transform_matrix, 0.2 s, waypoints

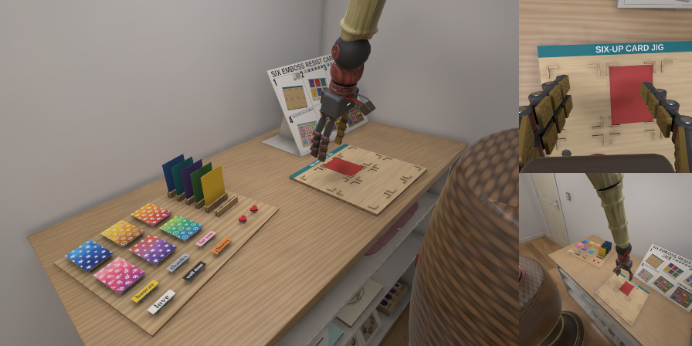R 561 -302 93, 23 -13 -97, -5 -99 12, 86. Base. Camera 119 435 489, 61 -62 -49, -73 -68 -5
matrix: 0.973 -0.046 0.227 0.561 -0.018 -0.992 -0.126 -0.302 0.231 0.119 -0.966 0.093; gripper: 0.086
base: 0.000 0.000 0.000

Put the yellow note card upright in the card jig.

matrix: 0.929 -0.051 0.366 0.572 0.015 -0.985 -0.175 -0.257 0.369 0.168 -0.914 0.094
